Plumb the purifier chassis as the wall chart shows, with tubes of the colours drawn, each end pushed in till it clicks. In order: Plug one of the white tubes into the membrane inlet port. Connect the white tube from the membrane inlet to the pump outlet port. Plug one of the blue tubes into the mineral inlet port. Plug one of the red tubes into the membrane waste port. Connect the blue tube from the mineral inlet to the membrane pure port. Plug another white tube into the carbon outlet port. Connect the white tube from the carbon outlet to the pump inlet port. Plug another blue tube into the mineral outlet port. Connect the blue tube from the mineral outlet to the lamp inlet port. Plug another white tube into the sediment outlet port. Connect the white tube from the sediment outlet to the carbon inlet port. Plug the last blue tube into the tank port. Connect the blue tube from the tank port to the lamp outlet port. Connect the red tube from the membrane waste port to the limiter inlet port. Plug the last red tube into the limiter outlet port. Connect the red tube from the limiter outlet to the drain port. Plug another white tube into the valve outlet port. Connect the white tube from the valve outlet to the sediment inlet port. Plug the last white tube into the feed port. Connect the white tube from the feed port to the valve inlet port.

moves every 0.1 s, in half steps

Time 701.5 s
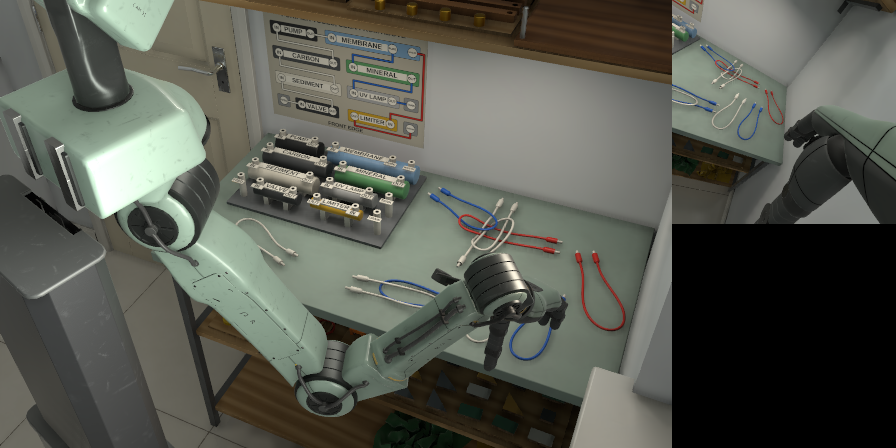C540 R561736451500600500570500572115t519487648i527625649m505626650r484626645e483739437

hold
Rm500498500
Ri497500500m500477498r500488501
Ri495500500m501448482r500451492
Ri493500499m502437455r502431465
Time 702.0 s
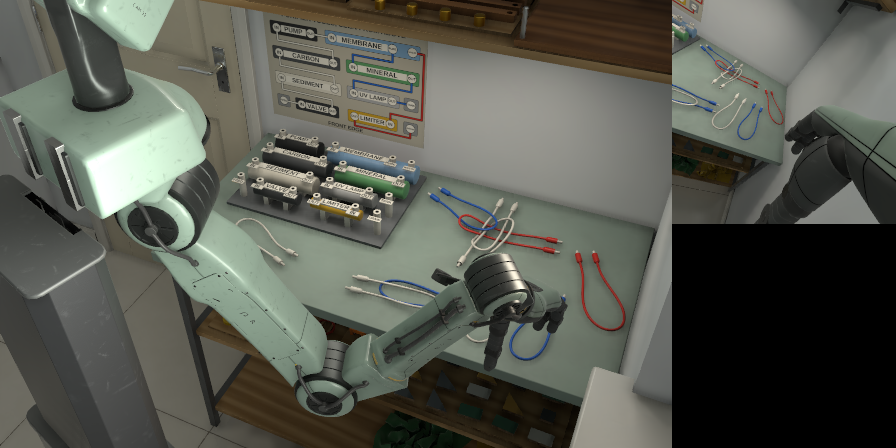C540 R561736451500600500570500572105t519487648i524625649m505596645r484605646e483739437

Rm502456451r503443438
Rm502482466r504475447
Rm501496487
Rm500499492r500500492
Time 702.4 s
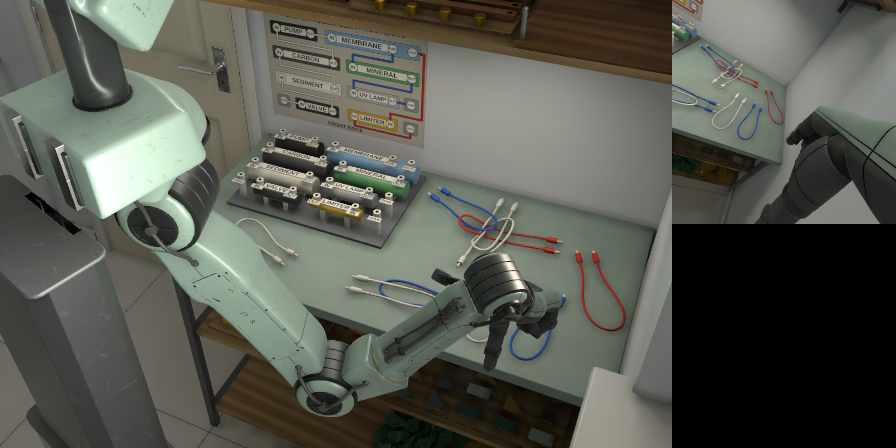C540 R561736451500600500570500572081t520487647i520621650m508553595r487549582e483739437

Ri500501500
R497494501503500499500t500503501i500497500
R495488502508502496500t500507501i500493500
R486498504513504494500t500510501i500491500
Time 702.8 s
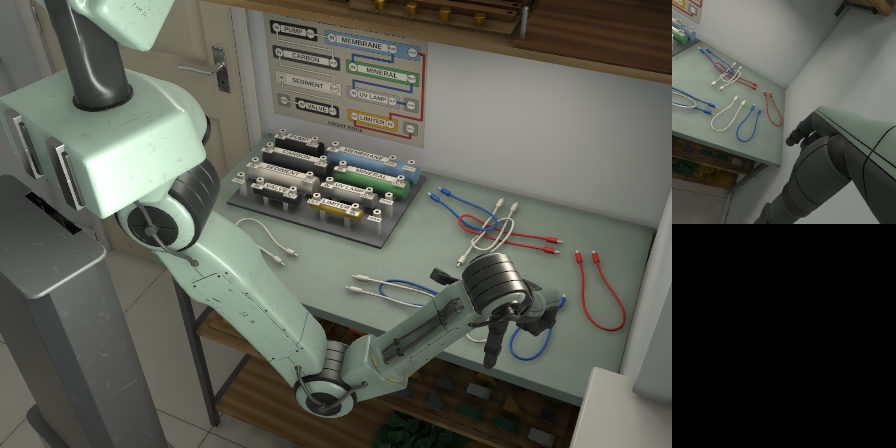C540 R560735452501600503570497571075t520490648i520616650m507552590r487548580e483740436

R477520507517504493500t500510500i500491500
R467548510521500494500t500510500i500491500
R460572512522496499500t500510500i500490498
R458586511516494503500t500510500i500489492
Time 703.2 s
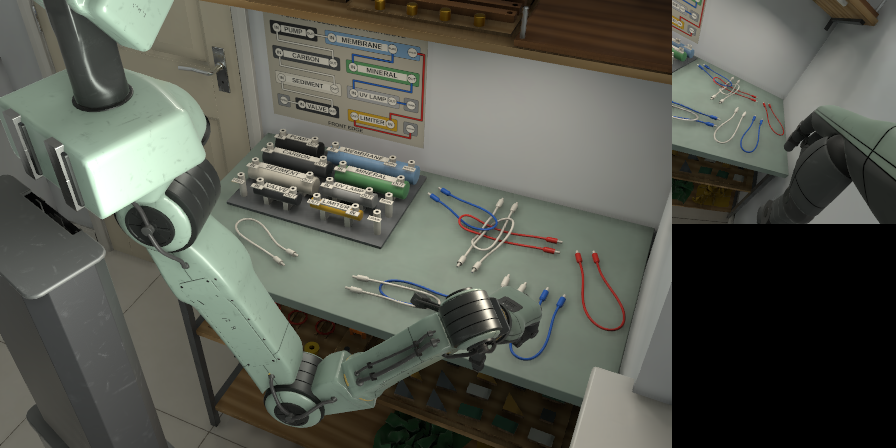C540 R554744454505598517570485570055t520504649i520604649m507552590r487548580e468746437

R460594512511490510500t500510495i501490487
R461596510506488515500t500511488i502491484
R463596509502486520500t501510484i502492489
R466594507499484523500t502507486i502491495
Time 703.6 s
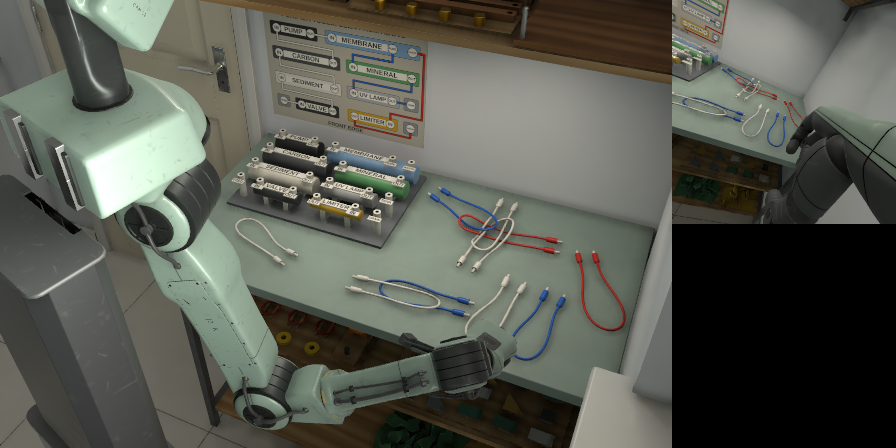C540 R545765457493597522565488575033t521519637i522589632m507552590r487548580e458750439

R466596505495482526500t502507491i501491498
R469592504493484525500t501508496i501494499
R473588504492486523500t500510499i500496500
R480578502494490517500
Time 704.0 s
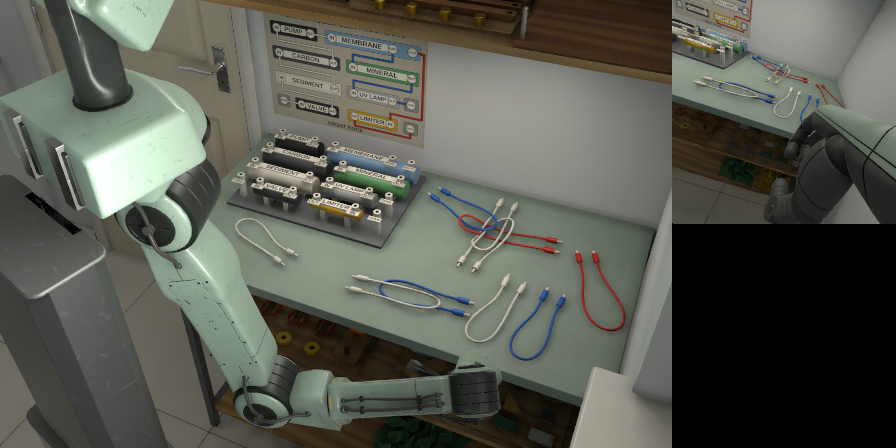C540 R537786458472595516556503583019t522529629i523581630m507552590r487548580e458750440

R485564501t500499499i500496499m500500499
R489550501t501504497i502489496m500500497r500500497
R494538500t500499500i500500501m501500500r499500500
R498522499t500502501i499504502m500500501r500500501
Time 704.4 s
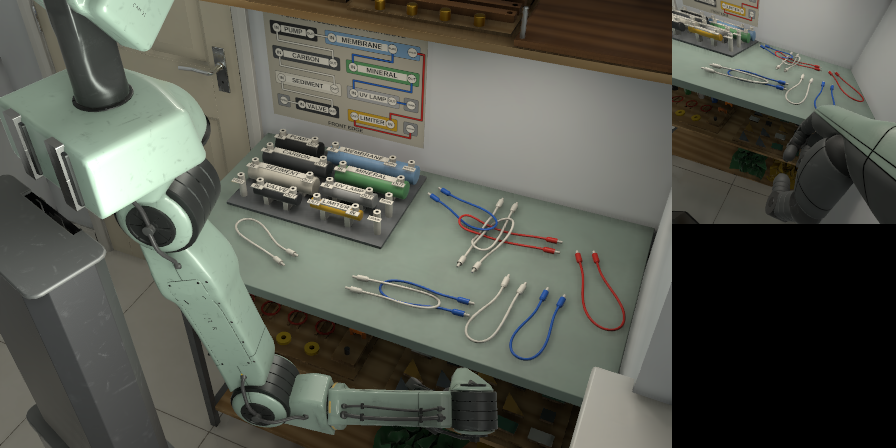C540 R534797458468594515555505584011t523533627i524574629m508552588r487548578e456750440

R500510500
R500502500i500502500
hold
hold
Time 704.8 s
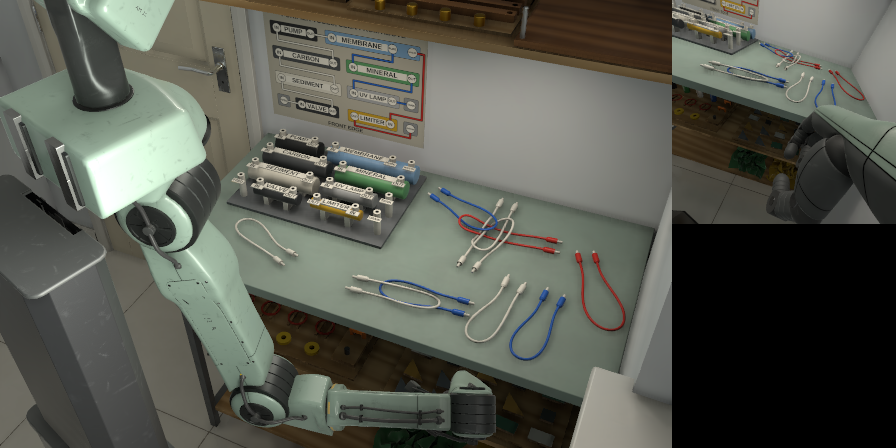C540 R534799458469594515555505583014t522533629i523579631m508552589r487548580e456750441

B500500502
B498500507
B496500515
B495500522
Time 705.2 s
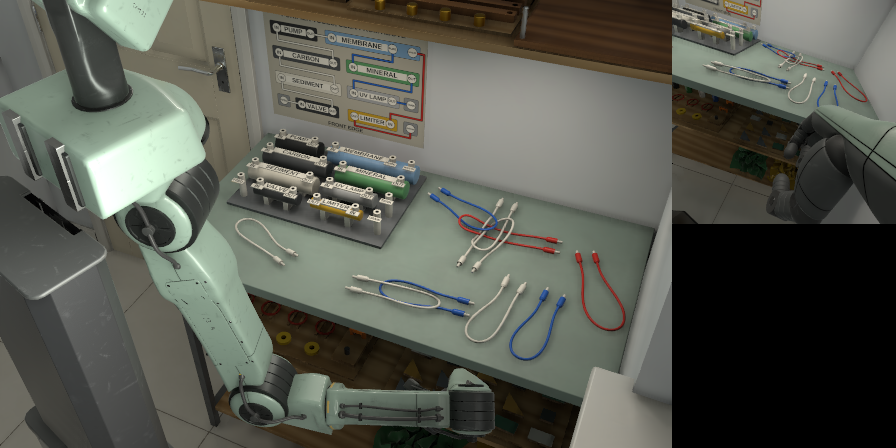C540 R533799460468594514553505585014t522533629i523579631m508552589r487548580e455750441

B493500529
B491500535
R499500502 B490500541
B489500547
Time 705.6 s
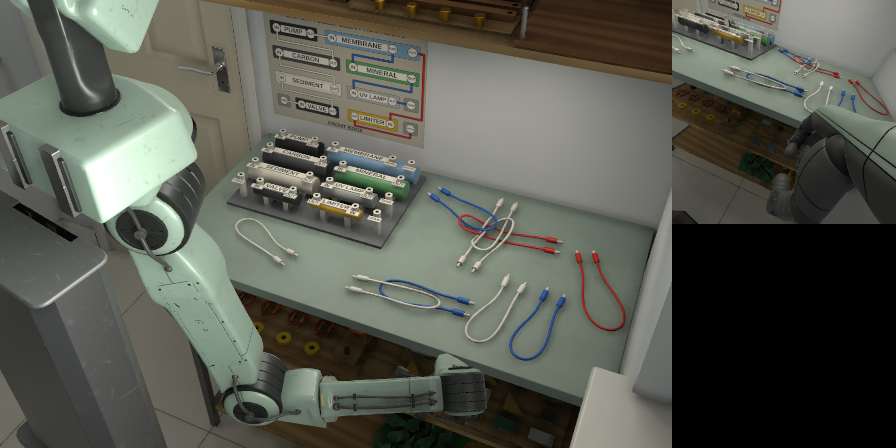C540 R527799469467594511544505590014t522533629i523579631m508552589r487548580e451750442

B488499552
B487499556
B485499559
B484499562
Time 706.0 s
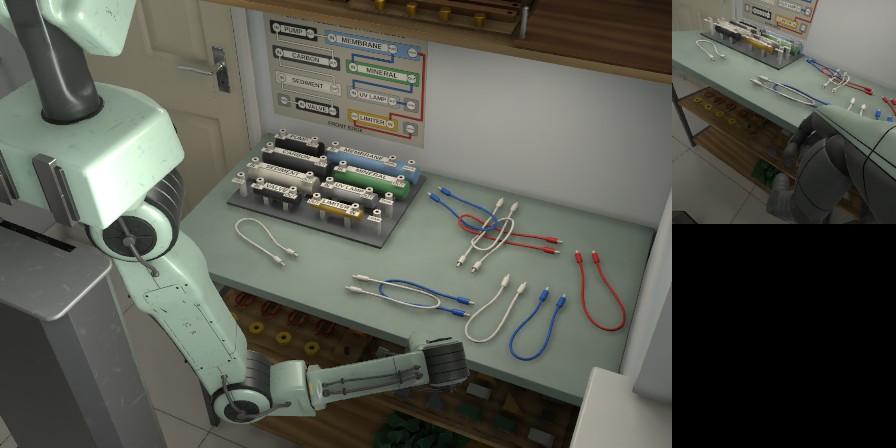C540 R516799482466594505528505596014t522533629i523579631m508552589r487548580e446750442

B484499565
B484499567
R499500502 B484499567
B484499567
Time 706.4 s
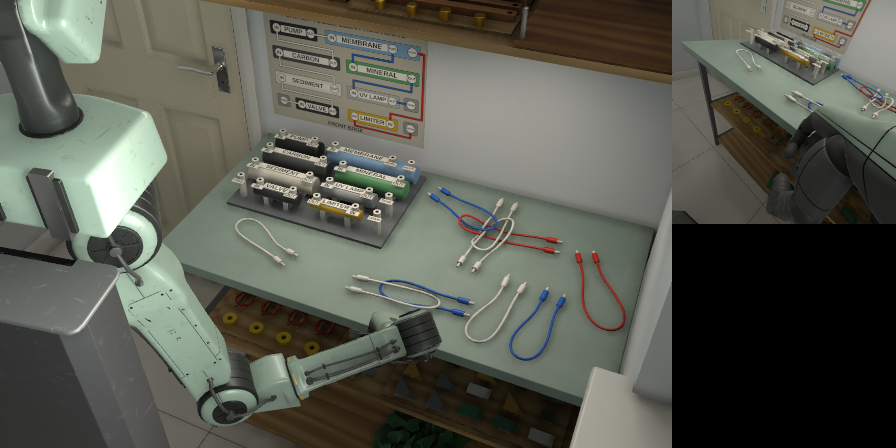C540 R499799495466594498508505600014t522533629i523579631m508552589r487548580e438750442

B484499566
B484499565
B485499563
B486499559
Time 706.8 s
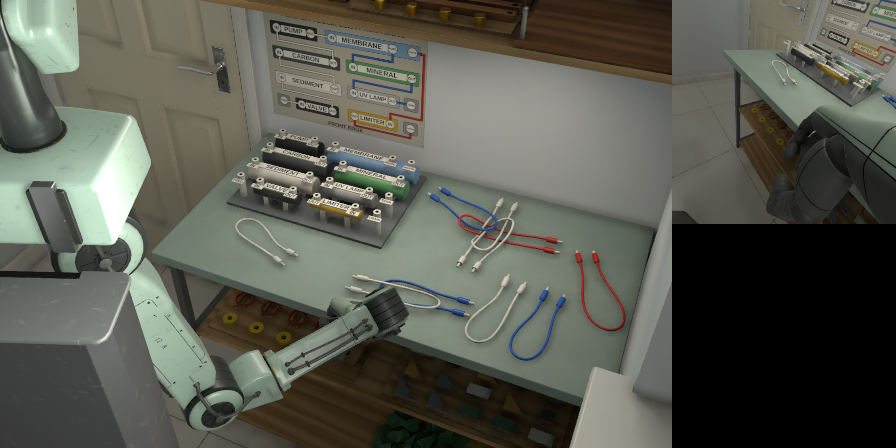C540 R480799504467594491488505599014t522533629i523579631m508552589r487548580e431750440

B486499555
B487499551
R501500498 B489499546
B490499541
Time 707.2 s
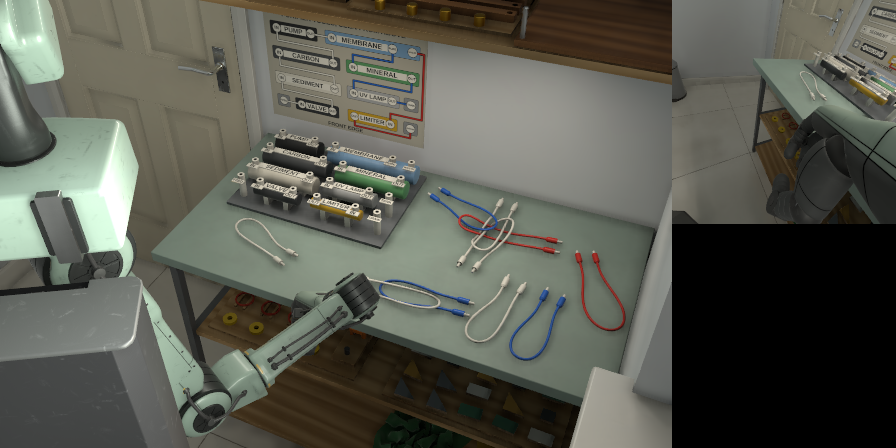C540 R464799508469594486473505596014t522533629i523579631m508552589r487548580e426750437

R502500501 B491499534
B493499528
B495500521
B497500514
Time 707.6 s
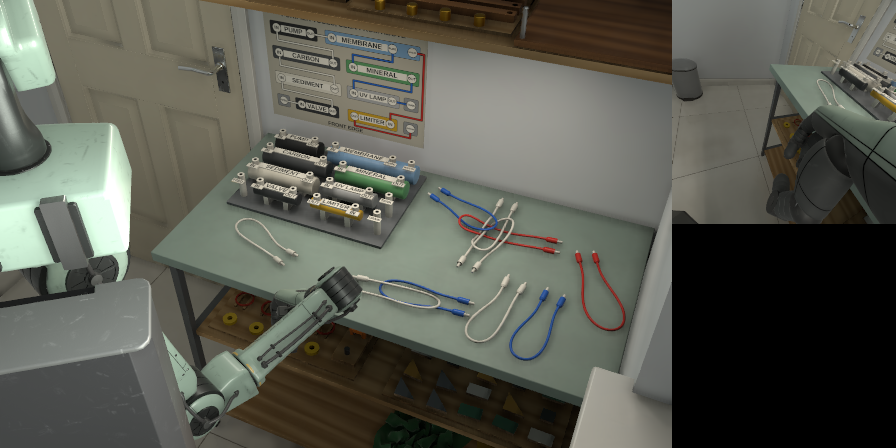C540 R455799509470594483464505593014t522533629i523579631m508552589r487548580e424750436

R502500501 B499500507
B502500503
R500500500 B509500501
B518500500
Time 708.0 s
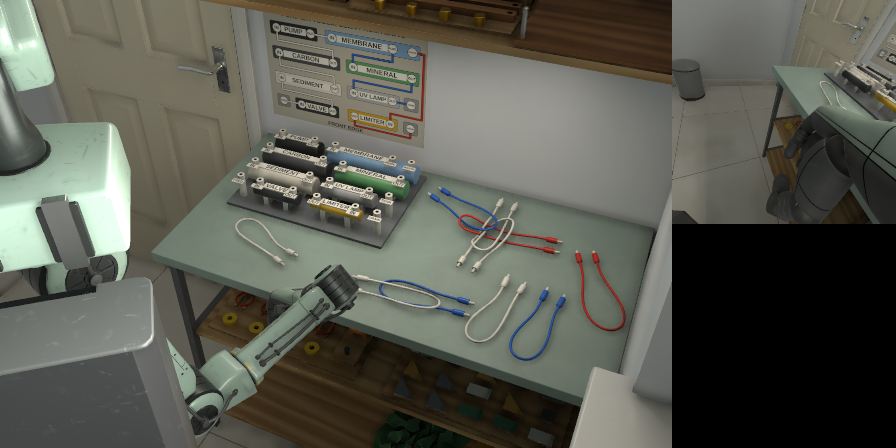C540 R454798511470594483463505593014t522533629i523579631m508552589r487548580e423750437

B528500500
B536500501
B543500502
B549500502
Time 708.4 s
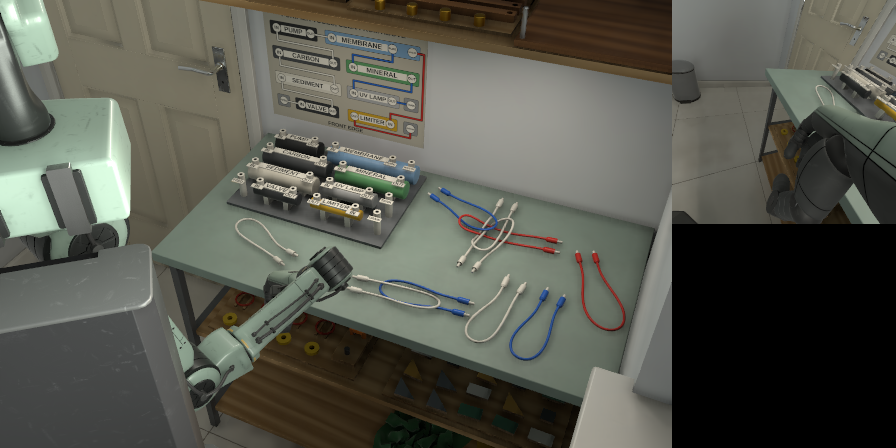C540 R451799526470594483463505593014t522533629i523579631m508552589r487548580e420750452

R500500500 B554500501
B558500501
B560500500
B560500500
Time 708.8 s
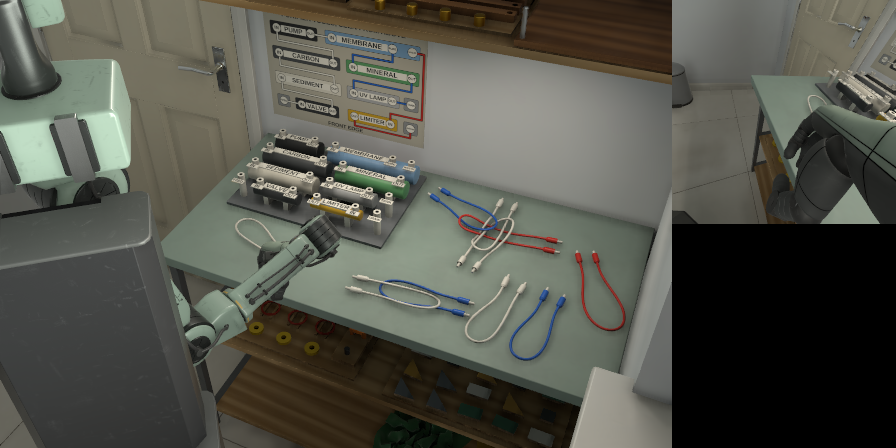C540 R446799550470594483463505593014t522533629i523579631m508552589r487548580e416750476

B559500500
B557500500
B554500500
B549500500
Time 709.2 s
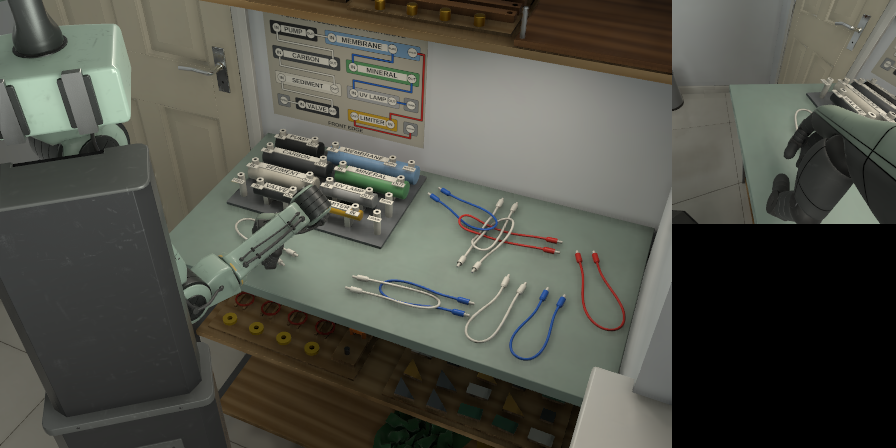C540 R442799575470594483463505593014t522533629i523579631m508552589r487548580e411750501

B542500500
B534500500
B526500501
B518500500
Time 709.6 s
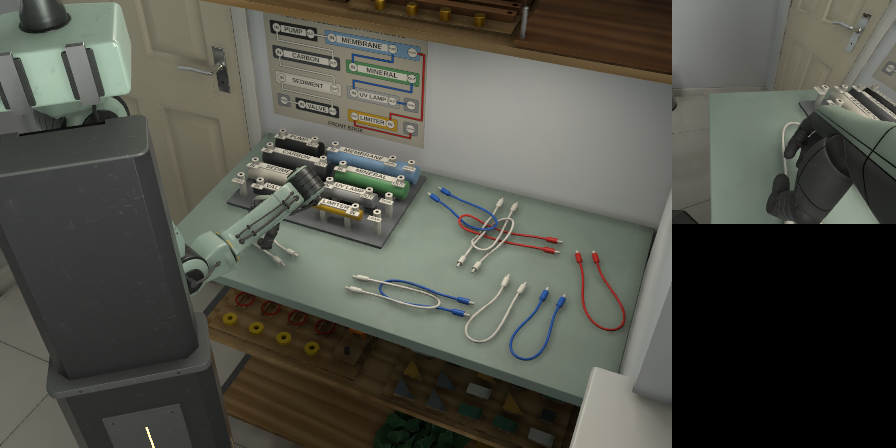C540 R439799591470594482463506593014t522533629i523579631m508552589r487548580e408750517

B509500500
B502500496
B500500489
B500500480
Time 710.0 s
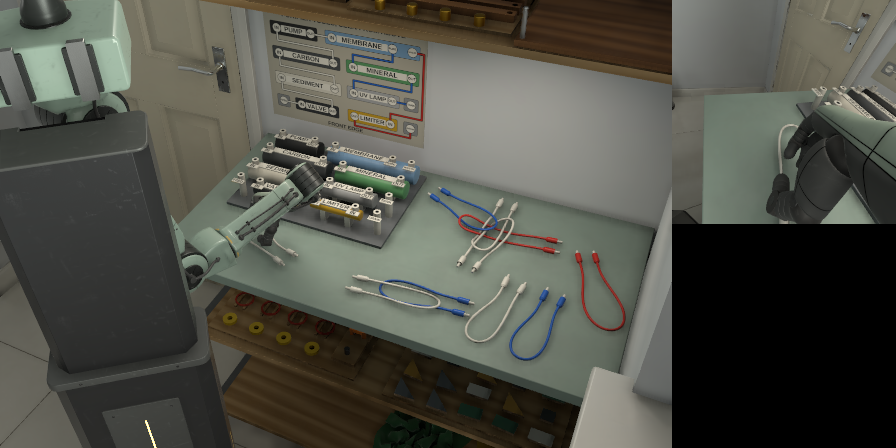C540 R439799592470594483464505593014t522533629i523579631m508552589r487548580e408750519

B501500471
B502500463
R502500501 B502500456
B502500450
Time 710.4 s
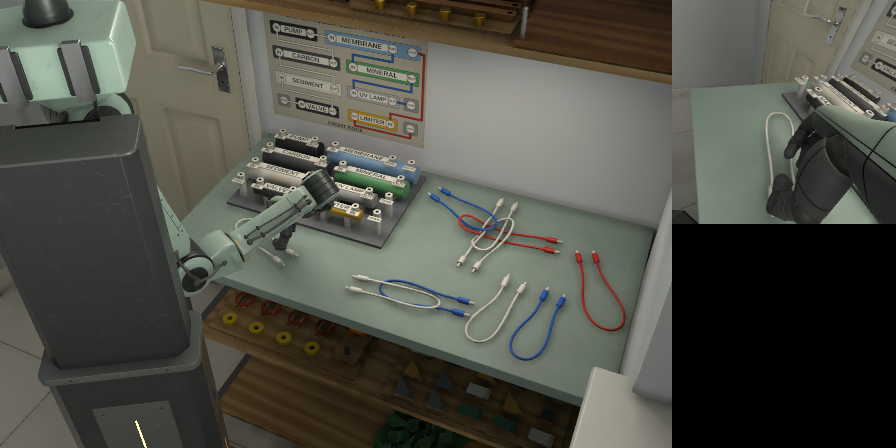C540 R451799588469594486474505596014t522533629i523579631m508552589r487548580e412750518

B502500445
R501500498 B502500441
B502500438
B503500435
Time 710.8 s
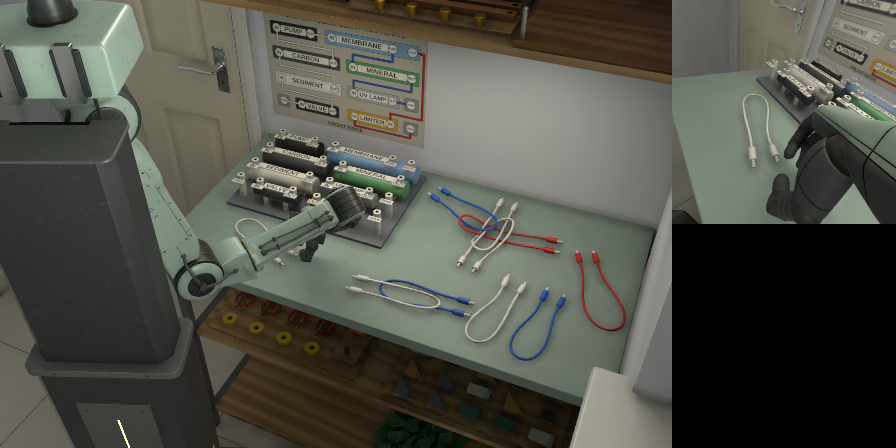C540 R468799577466594492492505599014t522533629i523579631m508552589r487548580e417750515

B503500435
B503500436
B503500438
B503500441
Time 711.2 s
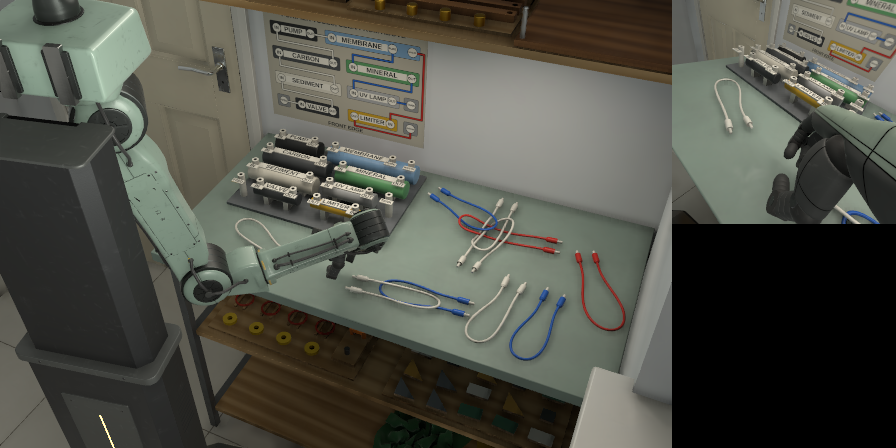C540 R485799562465594499511505599014t522533629i523579631m508552589r487548580e423750511

B502500445
B502500450
B502500457
B501500464
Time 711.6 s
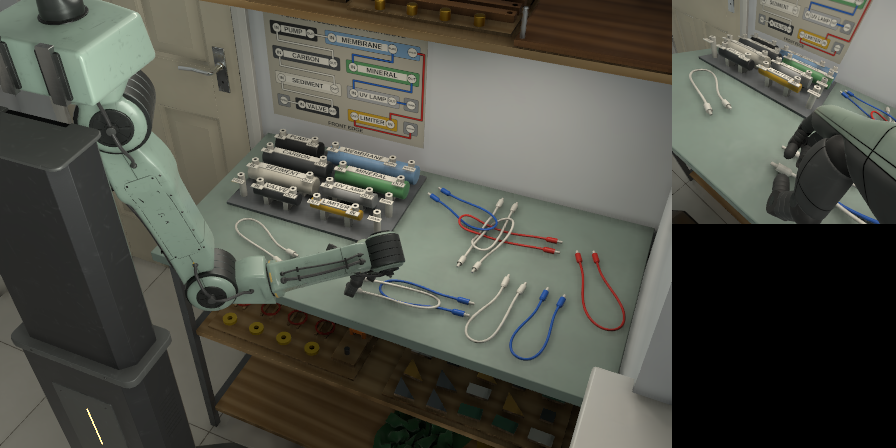C540 R496799548466594504526505596014t522533629i523579631m508552589r487548580e427750508

R499500502 B501500472
B501500481
B501500490
R499500502
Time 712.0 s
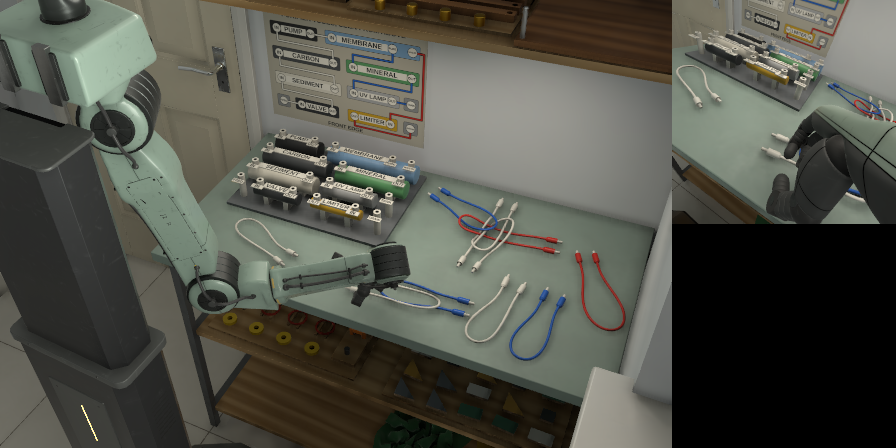C540 R500799542466594506532505594014t522533629i523579631m508552589r487548580e428750506

hold
hold
hold
R508498513
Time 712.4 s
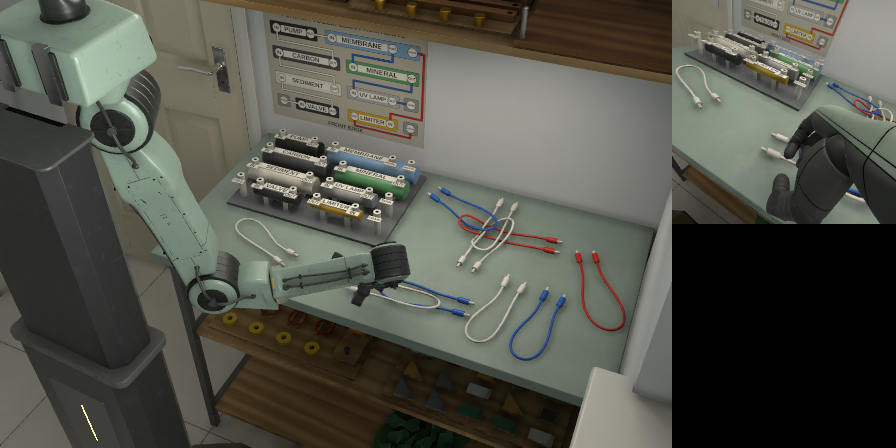C540 R500799542466594506532505594014t522533629i523579631m508552589r487548580e428750506

R517496529
R524488542
R527480550
R530470555500502500500
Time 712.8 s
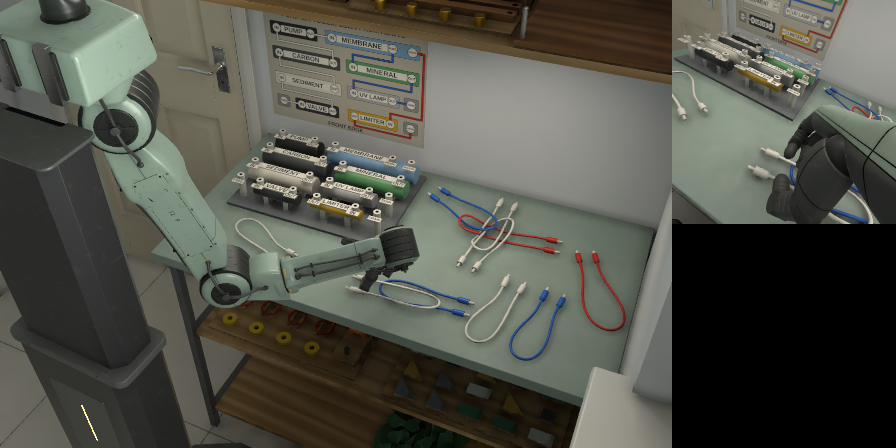C540 R505795552466594506532506594014t522533629i523579631m508552589r487548580e433749508

R532468555
R527494543
R518522527500502500500
R508532513
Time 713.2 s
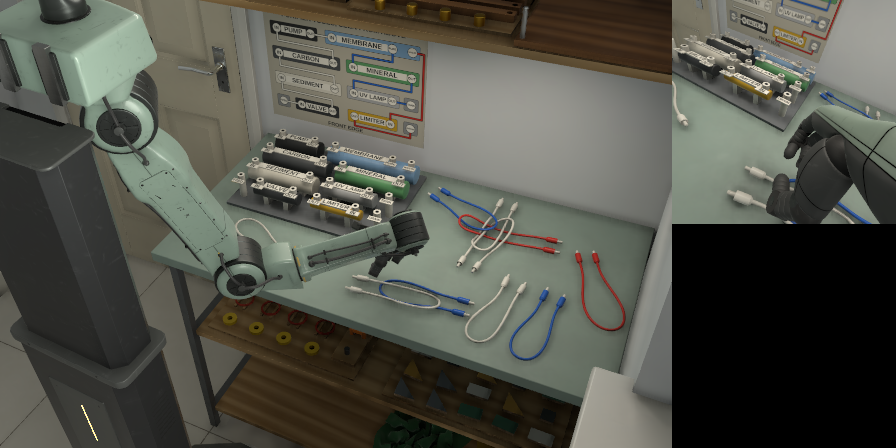C540 R510796560465594506533507594014t522533629i523579631m508552589r487548580e440747511

R501528504503502499500
R500516500
hold
hold
hold
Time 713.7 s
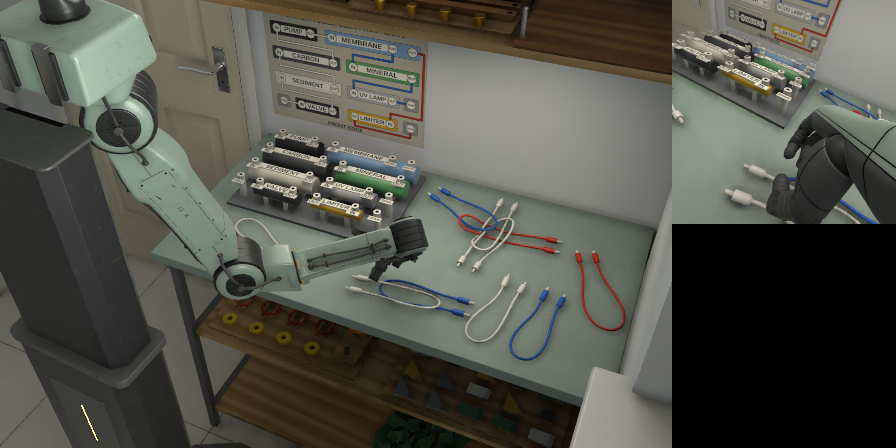C540 R510799561466594507534505594014t522533629i523579631m508552589r487548580e439747511

R492514504t500504500i500496500
R486528510t500503499i500497499r500500499
R483542511t501510496i502491496m500500497r500500497
R486548510t500501500i500498500m500500501r499500500
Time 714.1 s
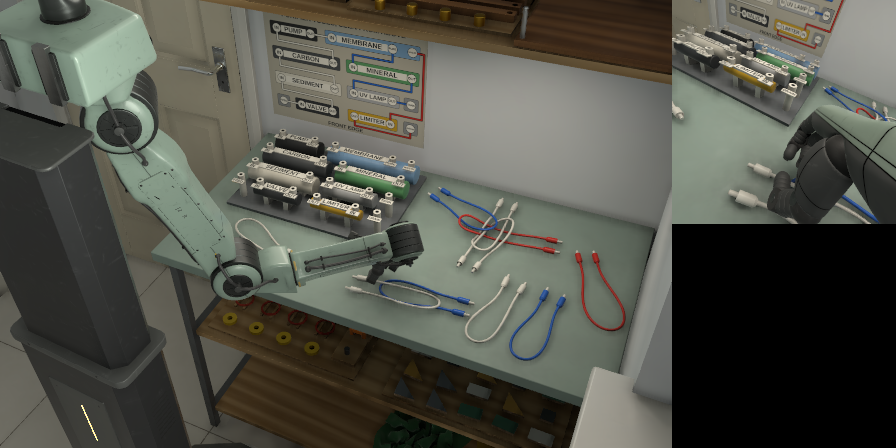C540 R508804562466594507534505594007t523538627i524575629m508552588r487549579e438747512

R492542506t500500499i500498500m500500501r500500501
R497528503t500506498i501492497m500500498r500500498
R497514501499498497500t500499501i500501501m500501500r500500501
R498504499m500500501r500500501
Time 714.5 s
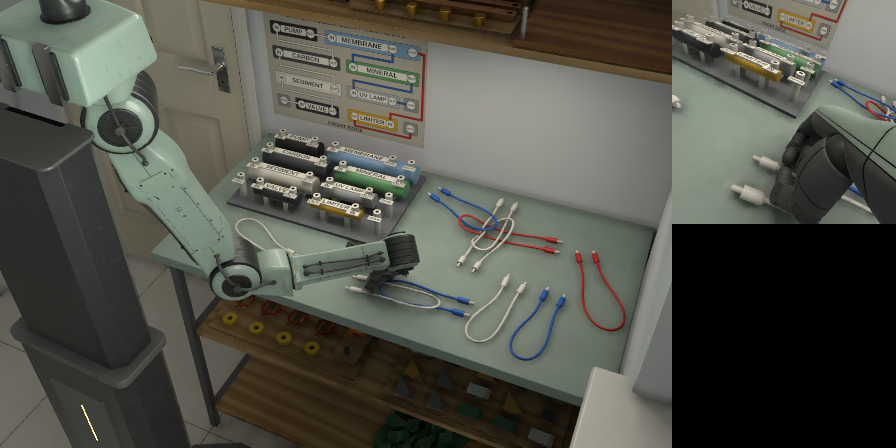C540 R507811563466594506533506594000t523542626i525569628m508552587r486548578e437748512

R500500500500500500500
Rm500500501
hold
R500502500t500502500i500498500
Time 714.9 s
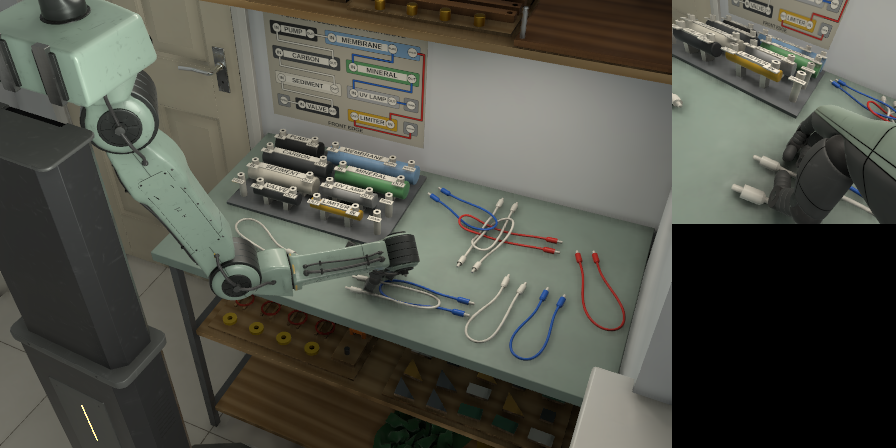C540 R507811563466594506533506594007t523538628i524575631m508552590r487549580e437748512

R500510500t500506500i500495500
R500516500
R500514500i501495500
R498510499t500502500i501496500
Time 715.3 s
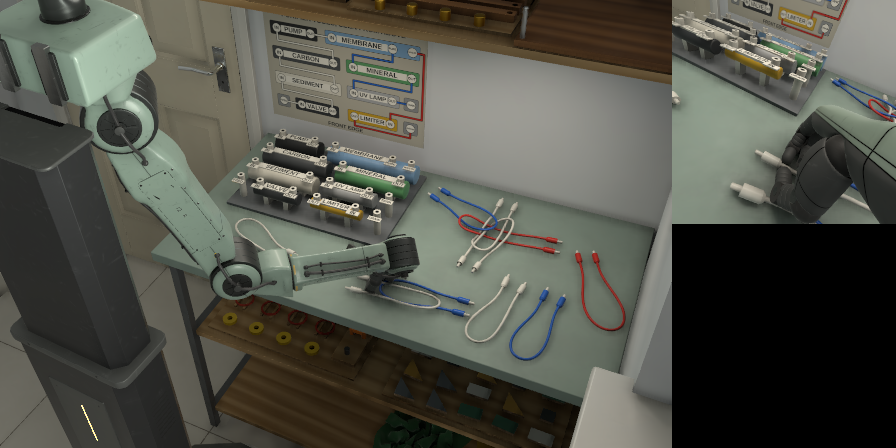C540 R507813563466594507533505594000t523543628i525569630m508552590r487549580e438747512

R499510497i500496501
Rt499502501i499502501
Rt499503501
Rt499504501
